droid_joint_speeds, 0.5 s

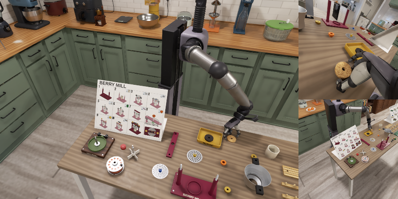R joints 102 42 30 85 82 78 12, 458 -391 12, 27 -33 -91, -75 -66 1, 40, tips 13 3 100, 13 75 100, 5 37 62, -8 34 55. Torso joints 807. Base. Camera 431 -1264 921, -39 66 -64, 86 50 -1

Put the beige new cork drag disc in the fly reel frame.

[-0.02, -0.01, 0.00, -0.02, 0.01, -0.01, -0.01, 0.50, 0.000, -0.004, -0.010, 0.000, 0.006, -0.004, 0.000, -0.001, 0.003, 0.000, 0.000, 0.002, 0.000, 0.000, 0.000, 0.000]
